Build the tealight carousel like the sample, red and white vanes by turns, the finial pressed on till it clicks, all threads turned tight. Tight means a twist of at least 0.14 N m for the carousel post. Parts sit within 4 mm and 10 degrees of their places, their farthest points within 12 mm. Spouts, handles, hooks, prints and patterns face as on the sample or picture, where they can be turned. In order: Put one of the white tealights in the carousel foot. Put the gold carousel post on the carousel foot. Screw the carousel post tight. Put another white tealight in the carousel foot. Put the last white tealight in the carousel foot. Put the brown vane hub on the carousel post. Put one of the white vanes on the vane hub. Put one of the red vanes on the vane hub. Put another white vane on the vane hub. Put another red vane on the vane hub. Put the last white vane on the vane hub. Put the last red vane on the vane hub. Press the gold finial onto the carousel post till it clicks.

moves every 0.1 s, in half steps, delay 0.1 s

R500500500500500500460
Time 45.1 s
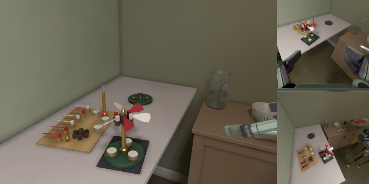C523 R557552337468555577591495541120e590604266

R503498505503506501460e504502498
R509496514507518501460e509504496
R516492525513534500460e489514510
R523488535519548502460e460528528
R530486541528564502460
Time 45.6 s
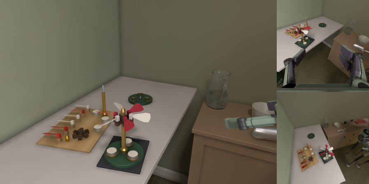C523 R560550342486548587598493520091e587607268

R537484542533578504460
R541480536537584505467
R543480531539586504500
R541482523539586504500
R539484517539588504500
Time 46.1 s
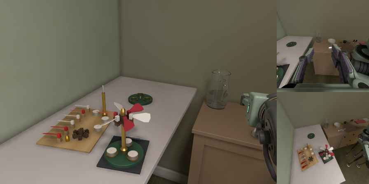C523 R570546350551519584585502448049e566619289

R538486511539590504500e435526610
R535488508537588503500
R531488505535588504500
R524492504533582504500
R521494501534582506500
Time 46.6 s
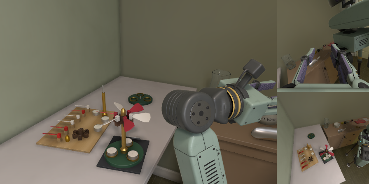C523 R579543352597502525524530408049e552624320

R517496499535586508500
R514500498537594509500
R508506498538594511500
R502510499538590511500
R495512503536580510500
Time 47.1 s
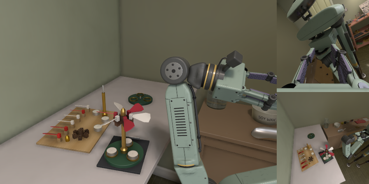C523 R581544352582517445447559439049e547619356

R491514504535572508500e518474624
R490514507532566507500e543480654
R487518510532562507500e572480678
R485520516532560507500e592474673
R483522519536562505500e609462661
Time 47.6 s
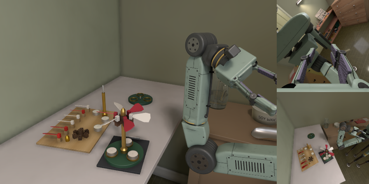C523 R578548354543539419425565491049e560613396

R481526525540568505500e626450651
R480528533544572508500e641438637
R478530543547576507500e654426616
R478532552554580506500e661412594
R483530559555578505500e669402573
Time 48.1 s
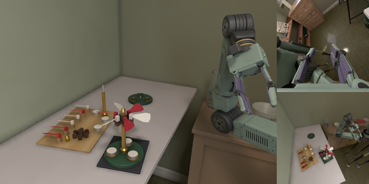C523 R572555364489573433441550564049e597596428

R488526563555576505500e684388549
R491524570558574506500e701376523
R498516572555568505500e696368490
R502512565551558505500e676374462
R504508556544548504500e646386445
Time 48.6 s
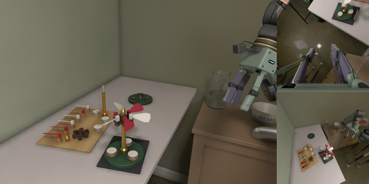C523 R571561382461592493495506600049e645565431

R504504538532532503500e597418448
R504502527521520501500e556452465
R501502513510510502500e520482486
R500500504
R500500500500500500500
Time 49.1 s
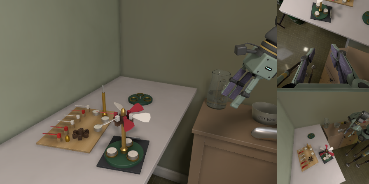C523 R572561388460590515512489599049e659553423

hold
B501500500
B506501500
B514504500
B525507500
B535510500
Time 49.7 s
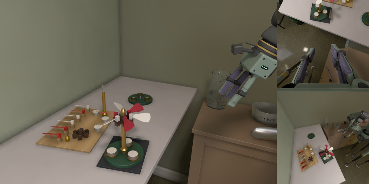C523 R568561391460591515512489599049e654553427

B544512501
B551514501
B558515501
B563517500
B566517500
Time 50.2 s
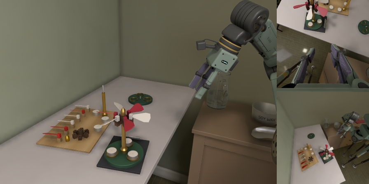C523 R544562407460591515512489599049e631553443

B569518500
B570519501
B566518501
B564517501
B561516501
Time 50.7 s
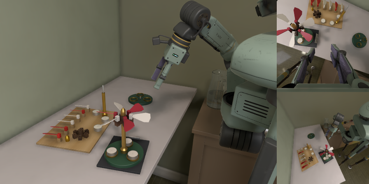C523 R514561428460591515511489599049e601553464

B555515500
B548513500
B539511500
B531508501
B521505500
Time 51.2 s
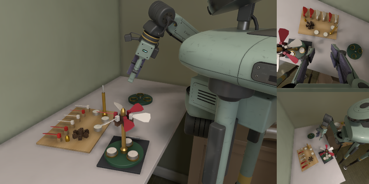C523 R494562442460591514511489599049e581553478

B511503500
hold
hold
hold
hold
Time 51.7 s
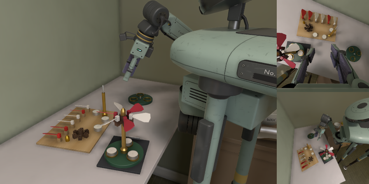C523 R492561444460591514511489599049e579553480

hold
hold
R487508495497500499500
R472518487495500498500
R455528479488498497500
R446536474483498497500
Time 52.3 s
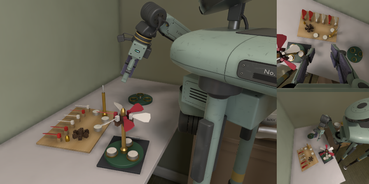C523 R488564442461591512511492599049e574552481

R454532482486498498500
R470524488493500499500
R487510495
R496502497
R500500500
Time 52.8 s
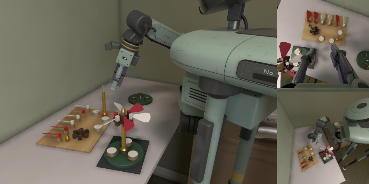C523 R479570438463593504510500599049e569552482

hold
R498502501
R494514501
R487532500
R477558498
R468578497
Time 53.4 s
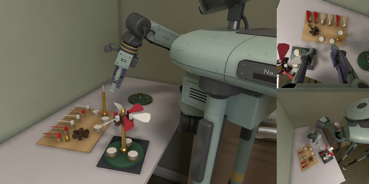C523 R477574438463593504510500599049e568554483

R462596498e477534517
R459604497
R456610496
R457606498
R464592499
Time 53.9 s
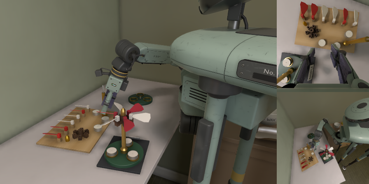C523 R466603438463593504510500599049e561562487

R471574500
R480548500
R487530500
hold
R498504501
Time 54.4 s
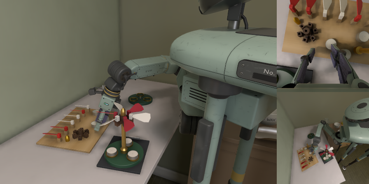C523 R461615438463593504510500599049e556566488

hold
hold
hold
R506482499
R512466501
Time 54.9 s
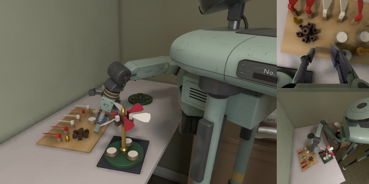C523 R461614438463593504510500599049e557566488

R510462511500502500500
R500466524500504500500
R482478542500510500500
R470492554499514498500e492502502
R468502550e488508503
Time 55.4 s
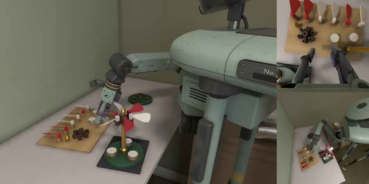C523 R460607444463593506515500599049e559564488

R477506535500504500500e493510503
R488504517
hold
hold
hold
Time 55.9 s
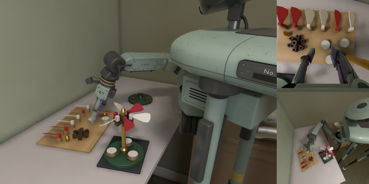C523 R456608450463593507518500598049e557565488

hold
R498496501500506500500
R496492502500514500500
R495492504500538500500
R495498504500558500500
R493504503500546500500
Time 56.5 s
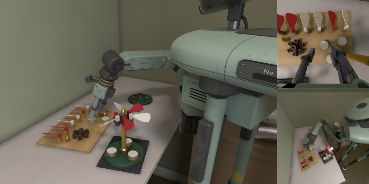C523 R456606451466593515542500591049e554558486

R491508504500524500500
R493506503
hold
hold
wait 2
R495518504
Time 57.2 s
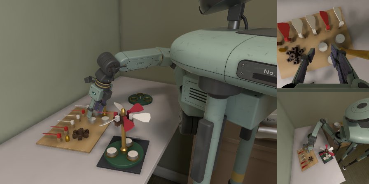C523 R454608452468593519551500586049e552556486

R490534507
R488538508
R489530505
R495516503
R498506501
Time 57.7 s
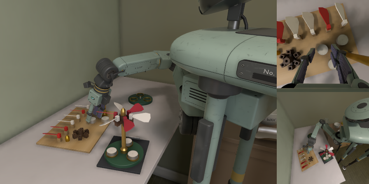C523 R452615453468593519551500586049e550559487

hold
R500500500
R500500500500500500482
hold
hold
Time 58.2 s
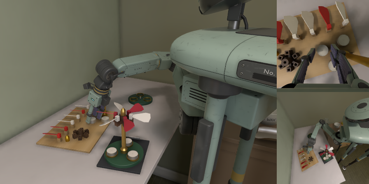C523 R452615453468593519551500586041e550559487

hold
hold
hold
R500498500500500500497
R500488500
R502472499
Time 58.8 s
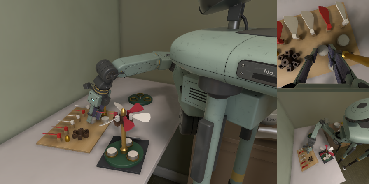C523 R452614453468593519551500586034e550559487

R514448496500502500500
R532432494500506500500
R567444488500512500500
R598470487499518498500
R615490499499522498500e596504488
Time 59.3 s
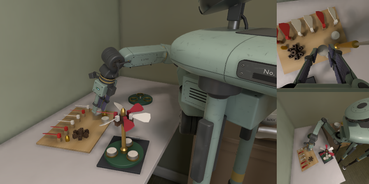C523 R464602451469593521558500582034e561553484

R614498517498524496500e604516487
R604502544498524496500e609528482
R597504570498524496500
R582504594499524498500
R570502613499526498500
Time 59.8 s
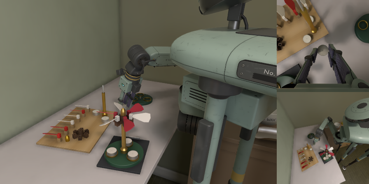C523 R491602464475593526574500568034e589561478

R554502620499526498500
R544502627501526497500
R536502633502528499500
R530502634503528501500
R525502634504526500500
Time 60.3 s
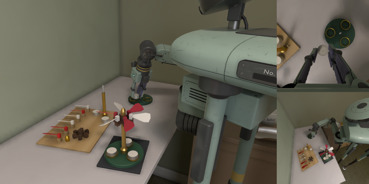C523 R502602497482594531587501548034e600566473

R522506631504526500500
R518522619504522500500
R517536602504516500500e491528513
R511542566503510501500e496532511
R504538531503504501500e500520504
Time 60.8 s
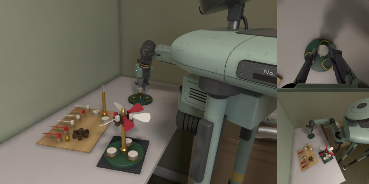C523 R507608524488593534594500533034e598571476

R498522510e501510502
R498508501
hold
hold
R498506501
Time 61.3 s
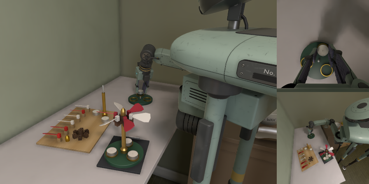C523 R507611525488593535594500533034e599572476

R497510504
R497512504
R498510501
R500510500
R500510500
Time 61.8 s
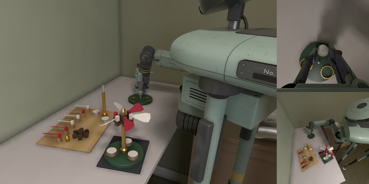C523 R507613526488593536594500533034e598574476

hold
hold
hold
R500500500500500500506
hold
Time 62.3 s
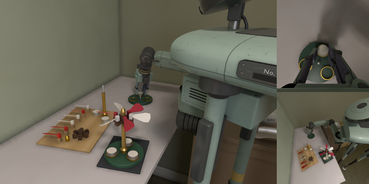C523 R507614526488593536594500533035e599574476

hold
hold
R500498500
R501492497
R502482495
R502474495
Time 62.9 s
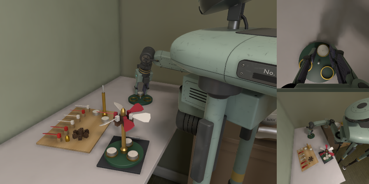C523 R507613526488593536594500533040e599573476

R498458486500490496500
R488438470499470489500
R480432458500446480500
R472442454500424471500
R467454454500410467500
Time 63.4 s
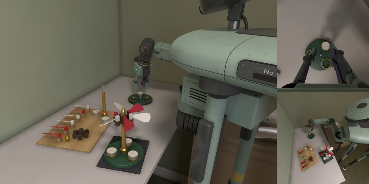C523 R504600519488594532581491558040e595564476

R462462452500406467500
R459464451501402469500
R459466451500404471500
R458466449498402472500e448492520
R458468447497402475500e445494519
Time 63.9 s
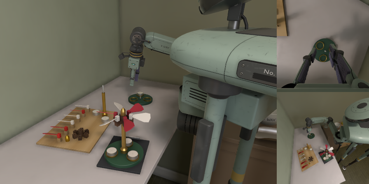C523 R493589504492597522495477597040e582559481

R458470449496402478500e453470504
R458468449497402479500e453464500
R458468449496402482500
R456470448494400483500
R458474447493400486500e446478503
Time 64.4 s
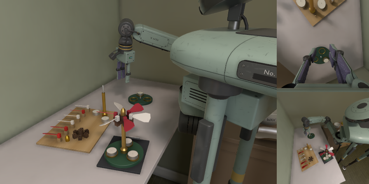C523 R483581492494599513423487563040e568554483

R458474447494402487500e448474498
R458474447495400489500
R456478448493400490500e441492501
R454484444492404493500e442488499
R451488437491410495500e436498501
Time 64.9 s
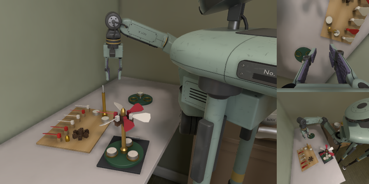C523 R470574477498600502404499470040e553550483

R458500447495436498500
R467510462497466499500
R484512479
R493508490
hold
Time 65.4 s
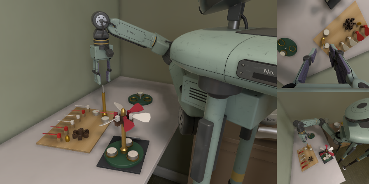C523 R463575468499600499418499443040e544551483

hold
hold
R500516500500500500491
R500536500
R498556501
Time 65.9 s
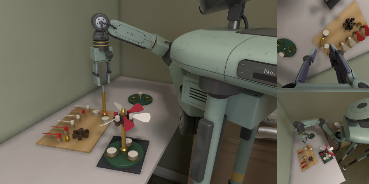C523 R463581468499600499417499444032e545553484

R498564501
R500570500e518524509
R500566500e522500501
R500548500e520496500
R502530499e510504502
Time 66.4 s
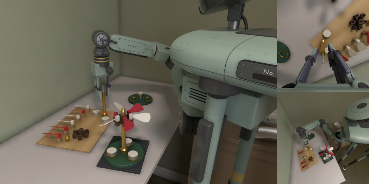C523 R462595468499600499417499444031e549557486

R500516500e505506502
hold
R500500500
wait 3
R500500500500500500469
hold
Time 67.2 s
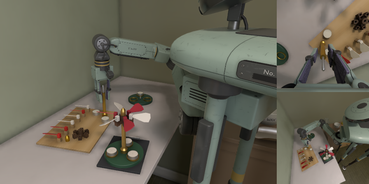C523 R463597468499600499417499444031e549557486

hold
hold
hold
hold
hold
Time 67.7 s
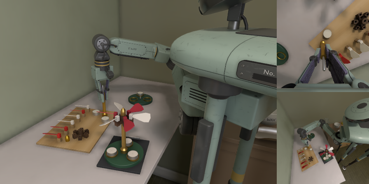C523 R463597468499600499417499444013e549557486

hold
R500490500
R500476500
R506462508
R518454520
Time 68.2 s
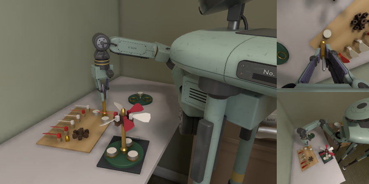C523 R463594468499600499418498443013e549556485

R537456542500496500500
R557466564500490500500
R572478583500486500500e570506498
R580488591500484500500e579492489
R581494592500484500500e575496487
